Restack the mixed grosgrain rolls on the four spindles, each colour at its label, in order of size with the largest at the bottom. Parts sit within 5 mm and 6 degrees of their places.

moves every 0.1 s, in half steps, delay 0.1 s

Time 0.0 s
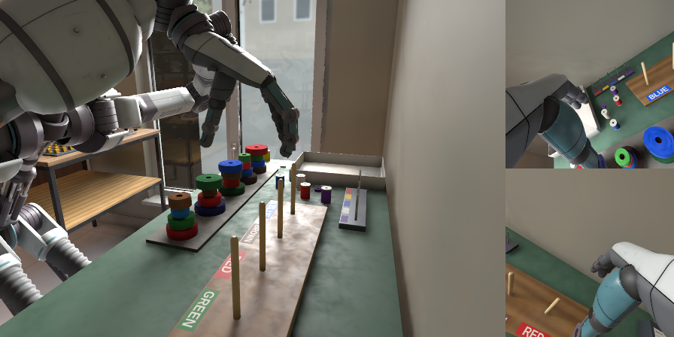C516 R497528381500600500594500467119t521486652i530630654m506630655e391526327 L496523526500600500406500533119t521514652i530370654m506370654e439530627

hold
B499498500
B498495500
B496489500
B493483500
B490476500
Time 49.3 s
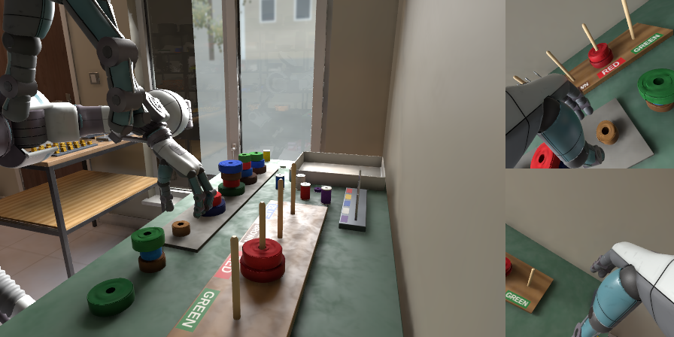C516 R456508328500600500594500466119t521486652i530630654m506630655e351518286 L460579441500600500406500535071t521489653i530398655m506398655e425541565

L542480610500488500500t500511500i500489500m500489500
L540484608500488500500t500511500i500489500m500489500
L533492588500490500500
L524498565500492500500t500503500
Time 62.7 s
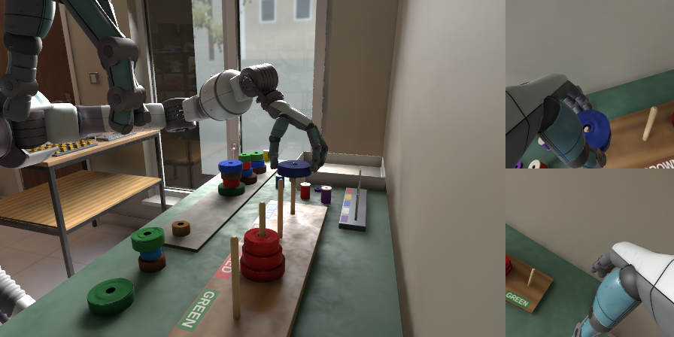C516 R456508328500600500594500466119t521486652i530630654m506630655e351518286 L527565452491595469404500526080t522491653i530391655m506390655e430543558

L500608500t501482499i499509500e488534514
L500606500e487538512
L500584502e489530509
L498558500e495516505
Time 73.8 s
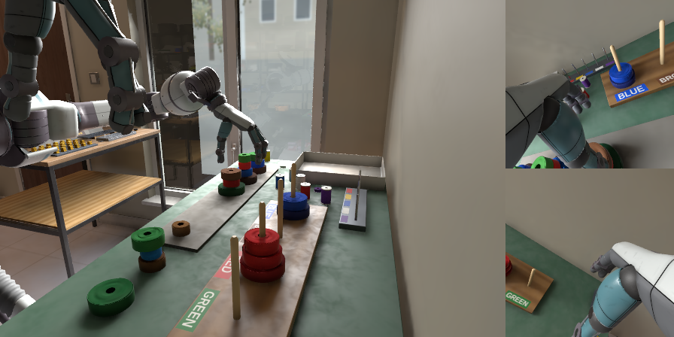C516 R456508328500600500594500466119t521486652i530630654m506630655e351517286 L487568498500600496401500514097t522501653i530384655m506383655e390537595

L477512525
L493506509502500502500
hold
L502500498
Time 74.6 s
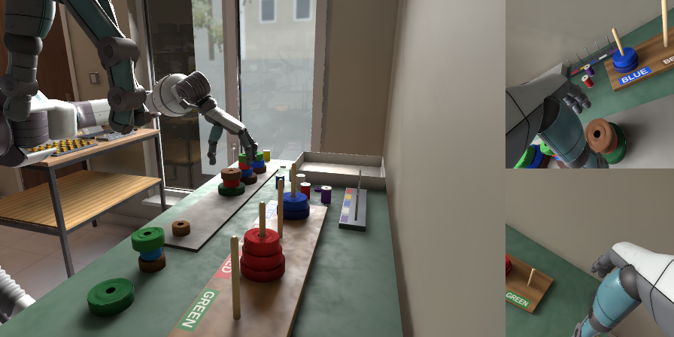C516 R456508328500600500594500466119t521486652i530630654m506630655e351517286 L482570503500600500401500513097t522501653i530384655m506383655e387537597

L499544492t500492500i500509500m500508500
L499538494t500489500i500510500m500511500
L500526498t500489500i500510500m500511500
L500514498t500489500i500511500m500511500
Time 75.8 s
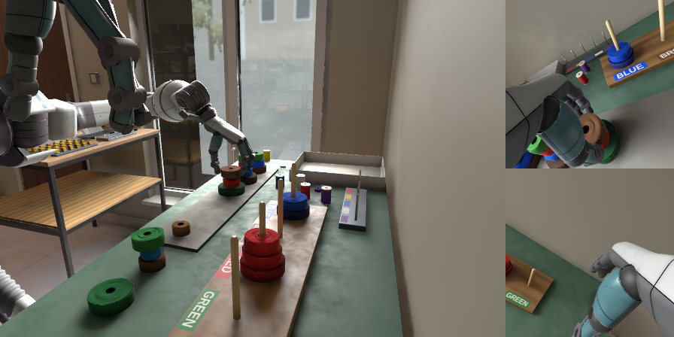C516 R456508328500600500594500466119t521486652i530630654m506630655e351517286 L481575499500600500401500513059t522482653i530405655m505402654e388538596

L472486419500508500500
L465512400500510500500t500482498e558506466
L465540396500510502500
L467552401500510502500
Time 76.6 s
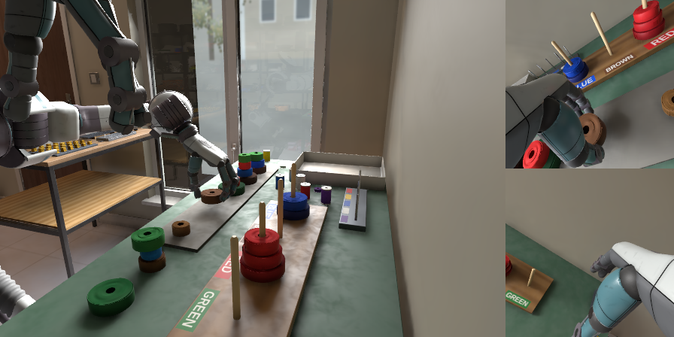C516 R456508328500600500594500466119t521486652i530630654m506630655e351518286 L470587467500600500403500525059t522483653i531406654m506403655e408544583

L494528487
L497518492498502500500
L500510498
hold
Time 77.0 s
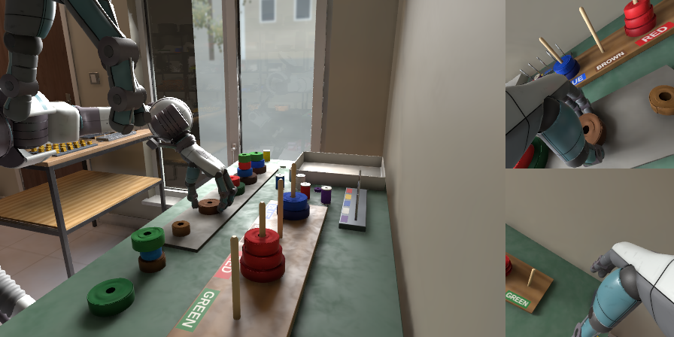C516 R456508328500600500594500466119t521486652i530630654m506630655e351518286 L469591465500600500403500525058t522483653i531406654m506403655e408545582

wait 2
L500502500t500486499i499508499m500506499
Lt500495500i500503500m500502500
Lt500501500i500499500m500499500
hold
L500500500i500499500m500499500
L500496502t500501500i500499500m500499500
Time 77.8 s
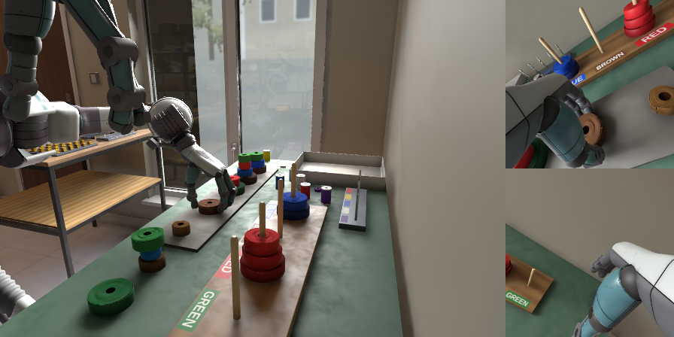C516 R456508328500600500594500466119t521486652i530630654m506630655e351518286 L469591465500600500403500525062t522485653i531404654m506401655e408545582

L501478504t500503500i500497500m500497500e498486502
L503456512500498500500t500506500i500491500m500493500
L513442537502496500500t500508500i500489500m500491500
L522444566502494500500t500509500i499488500m500490500
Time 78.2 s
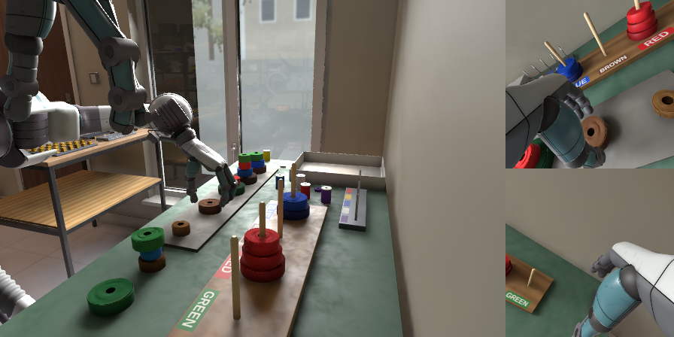C516 R456508328500600500594500466119t521486652i530630654m506630655e351518286 L470584467500600500403500524075t522491653i531396654m506395655e407542583

L532460595500492500500t500505500
L536472608498490500500
L539482616500488500500
L538484612500490500500
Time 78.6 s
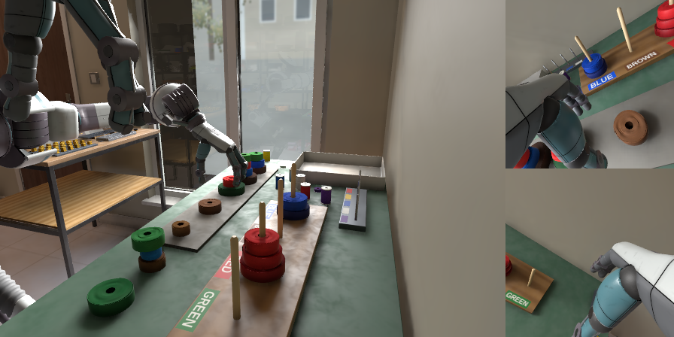C516 R456508328500600500594500466119t521486652i530630654m506630655e351518286 L477578488500600500402500518086t522496653i530389654m506389655e394539592

L532490595500492500500
L523492570500494500500
L513496537
L506500513502498500500
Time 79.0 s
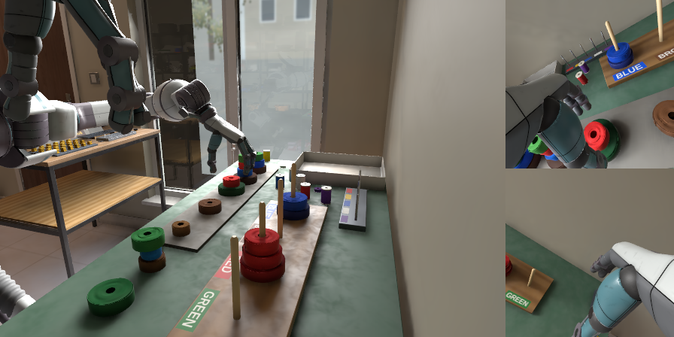C516 R456508328500600500594500466119t521486652i530630654m506630655e351518286 L482576503499600499401500514087t522496653i530389654m506389655e386538597

hold
hold
hold
L499516496t500496500i500504500m500503500
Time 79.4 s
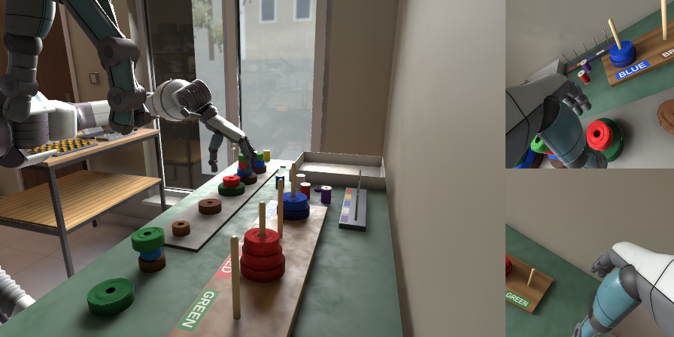C516 R456508328500600500594500466119t521486652i530630654m506630655e351518286 L482576503500600500401500513087t522496653i530389654m506389655e386538597

L499534492t500492500i500508500m500507500
L497544490t500489500i500511500m500510500
L499540494t499488500i500511500m500511500
L500526498t499489500i500511500m500511500
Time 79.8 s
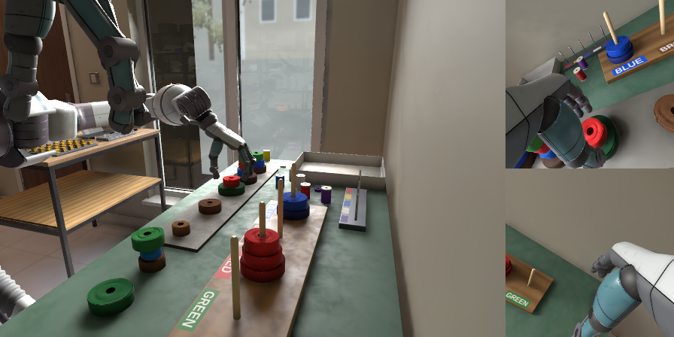C516 R456508328500600500594500466119t521486652i530630654m506630655e351518286 L482583501499600500401499513066t522485653i530400654m506398655e386539597

L500514500t500491500i500511500m500511500
L500504500t500491500i500505500m500506500
Lt500503500i500505500m500501500
Lt500497499i500502499m500502499
L500500500t501490498i500507499m500505498
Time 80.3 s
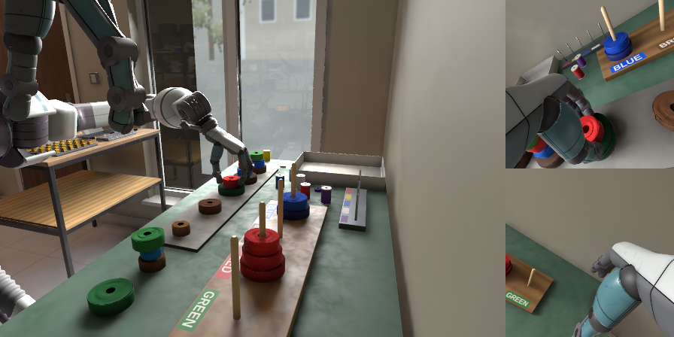C516 R456508328500600500594500466119t521486652i530630654m506630655e351518286 L482585501500600500401500513052t521479653i530409655m506406655e386539597

L500490498t501482497i500509498m500506498
L501476492t501484498
L506456471500502498500t501483498i500511499m500508499
L511444446500504498500e549496476
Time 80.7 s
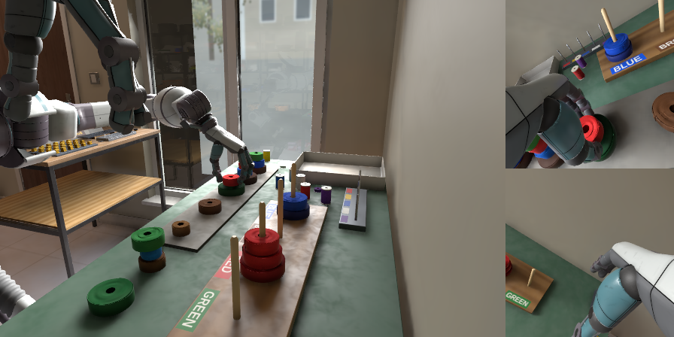C516 R456508328500600500594500466119t521486652i530630654m506630655e351518286 L482582500500600500401500513048t522477653i530410654m505407654e388539596

L518448419500506500500t501483497i500511498
L521458398500508500500
L522468388500510500500
L524468388500510500500
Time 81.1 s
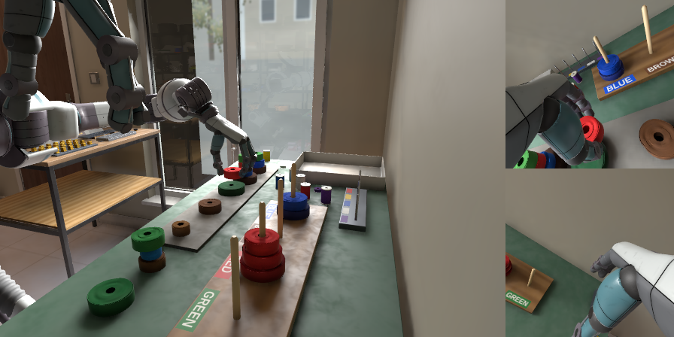C516 R456508328500600500594500466119t521486652i530630654m506630655e351518286 L485573483500600500402500518048t522477653i530411654m505408655e405540585

L524468390500508500500e593496420
L522468388500508500500e588492416
L522466388500508498500e582492415
L522468388500510500500e577494412
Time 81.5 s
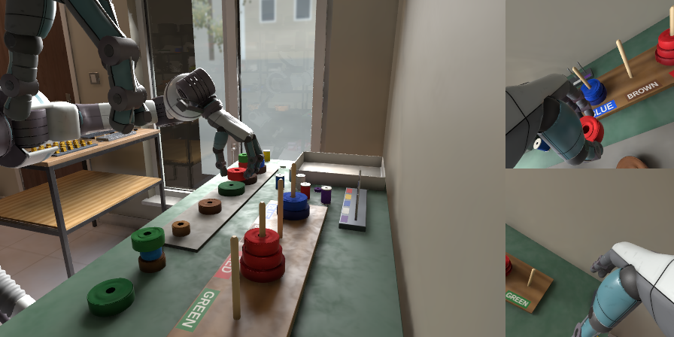C516 R456508328500600500594500466119t521486652i530630654m506630655e351518286 L490566461500600500403500524048t522477653i530411654m505408655e422539569

L524468388500510500500e571488410
L524466388500510498500e565484409
L522468388500508498500e561484406
L522468388500508498500e556488404
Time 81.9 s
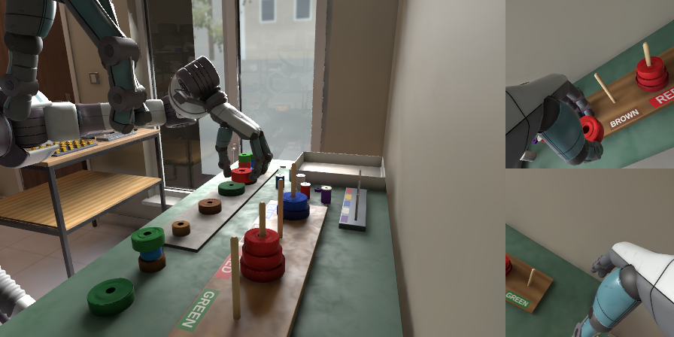C516 R456508328500600500594500466119t521486652i530630654m506630655e351518286 L494560439500600500405500530048t522477653i530411654m505408655e436536550

L522468388500508500500e552486401
L522470388500510500500e544482404
L524466388500510498500e539476398
L522470388500508498500e534482401
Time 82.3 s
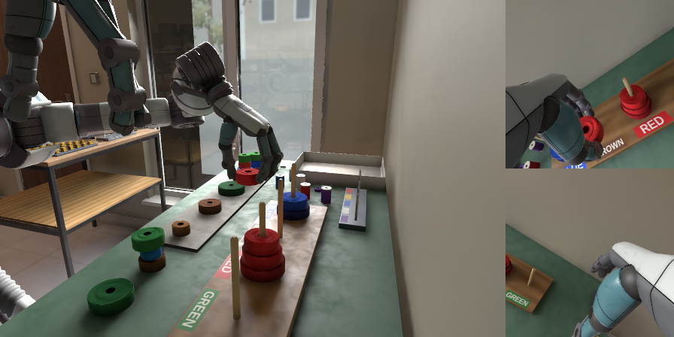C516 R456508328500600500594500466119t521486652i530630654m506630655e351518286 L499553416499600501407499536048t522477653i530411654m505408655e445532529

L522478388498508498500e530488399
L522488390498508498500e524488402
L521500409500508498500t500483497m501507498
L514506434500506498500
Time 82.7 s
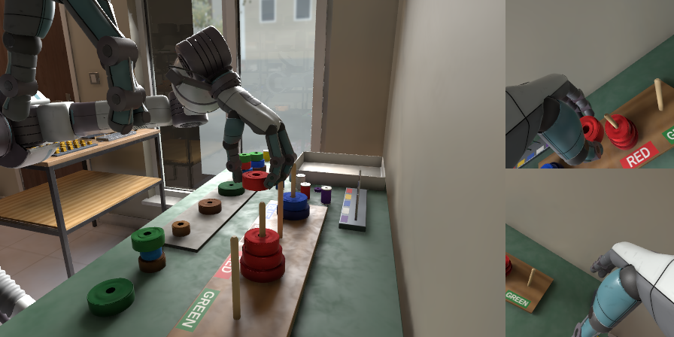C516 R456508328500600500594500466119t521486652i530630654m506630655e351518286 L503549394499600500409499541048t522477653i530411654m505408655e450529509

L508506469
hold
hold
hold
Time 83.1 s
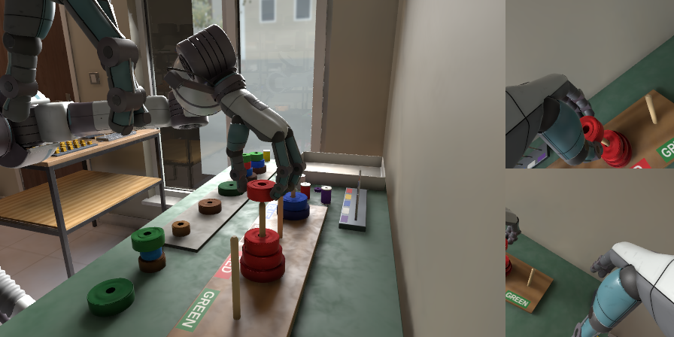C516 R456508328500600500594500466119t521486652i530630654m506630655e351518286 L504550388500600500410500543048t522478653i530411654m506408655e450530505

L500500498
L500500498
hold
L500500500
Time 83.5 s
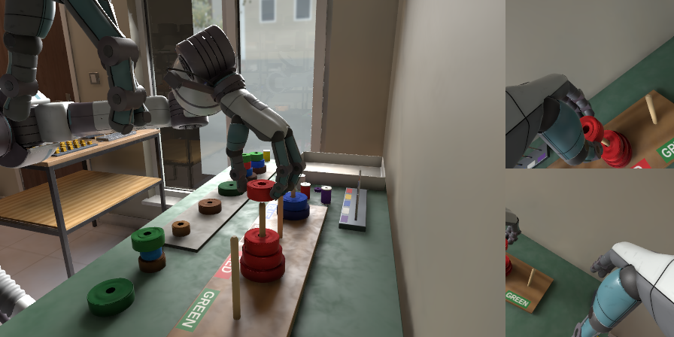C516 R456508328500600500594500466119t521486652i530630654m506630655e351518286 L504550388500600500410500543048t522478653i530411654m506408655e450530505

hold
L500500498
hold
hold
hold
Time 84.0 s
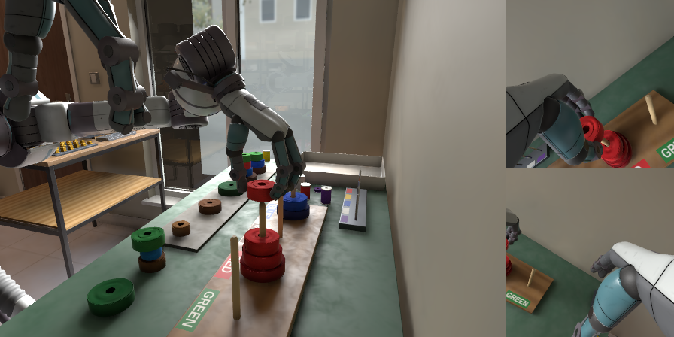C516 R456508328500600500594500466119t521486652i530630654m506630655e351518286 L504550388500600500410500543048t522478653i530411654m506408655e450530505

L500506500
L500516500
L500524500
L500530500
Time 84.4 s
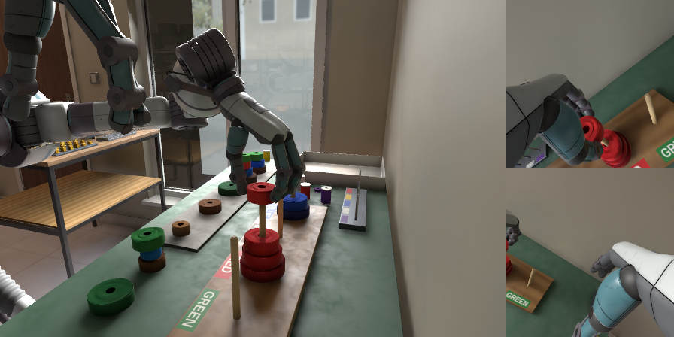C516 R456508328500600500594500466119t521486652i530630654m506630655e351518286 L504553388500600500410500543048t522478653i530411654m506408655e450531506

L500532500
L500538502e499516510
L500550502e499520510
L500560500e499526508
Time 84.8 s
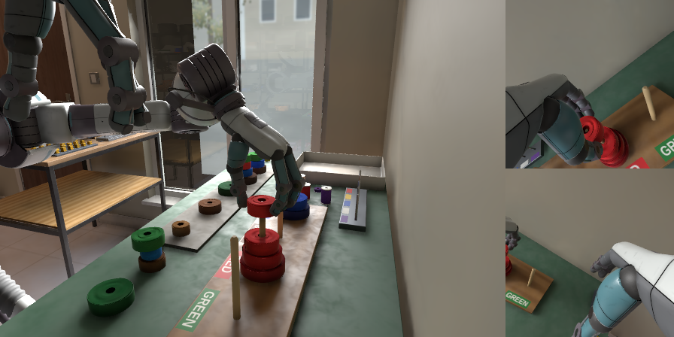C516 R456508328500600500594500466119t521486652i530630654m506630655e351518286 L504561388500600500410500543048t522478653i530411654m506408655e450535507

L500552500e499526506
L500536500e499518506
L500524500
L500516498
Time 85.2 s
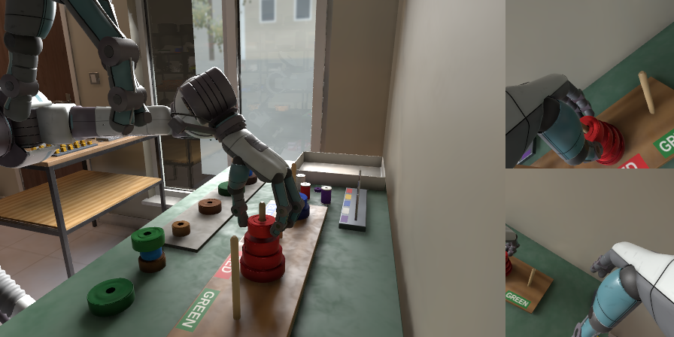C516 R456508328500600500594500466119t521486652i530630654m506630655e351518286 L504569388500600500410500543048t522478653i530411654m506408655e450539508

L500508500
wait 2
L500502500
hold
L500504502
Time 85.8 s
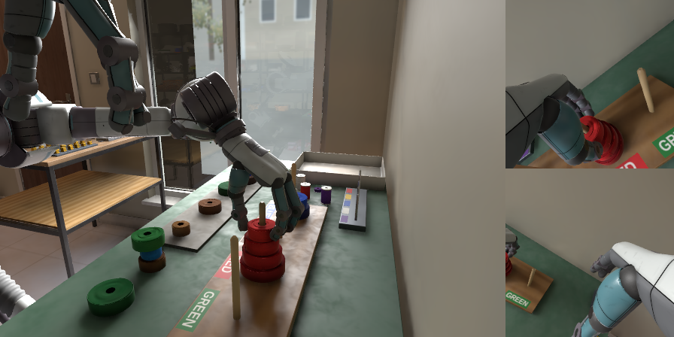C516 R456508328500600500594500466119t521486652i530630654m506630655e351518286 L504570388500600500410500543050t522479653i530410655m506407655e450540508

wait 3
Lt500491499i500505499m500504499
L500502500t500499500i500501500m500501500
Lt500501500i500499500m500499500
hold
L500500502t500501500i500499500m500499500
L500496502t500501500i500499500m500499500
L501480504t500505500i500495500m500495500
L499456506t500508500i500490500m500492500
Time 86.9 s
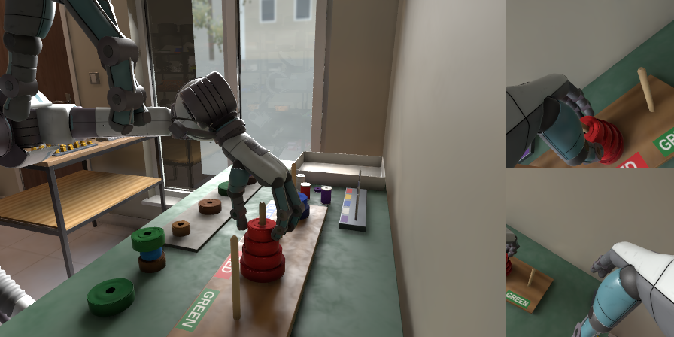C516 R456508328500600500594500466119t521486652i530630654m506630655e351518286 L504569388500600500410500543054t522481653i530407655m506405655e450539508

L495426523498498500500t500509500i500488500m500490500e496466519
L491412541496496501500t500510500i500488500m500490500e492460535
L487424572494494501500t500510500i499489500m500490500e486468562
L484448593492494503500t500511500i499489500m500489500
